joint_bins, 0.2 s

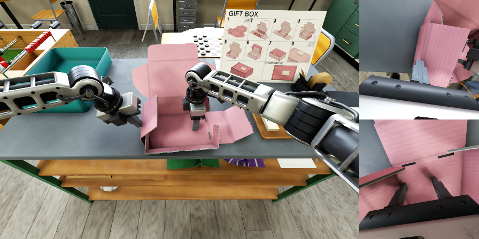R joints 61 13 -75 67 -119 86 137, 499 -56 855, 0 0 -100, -100 -8 0, 64. L joints 70 52 -87 111 -105 60 65, 431 137 928, 17 -33 -93, 6 -94 35, 0. Torso joints 480. Base. Head 0 52. Camera 113 0 1346, 62 0 -78, 0 -100 0

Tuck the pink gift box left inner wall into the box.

128 128 128 128 128 128 128 147 132 109 125 123 119 142 144 0 128 128 128 128 128 128
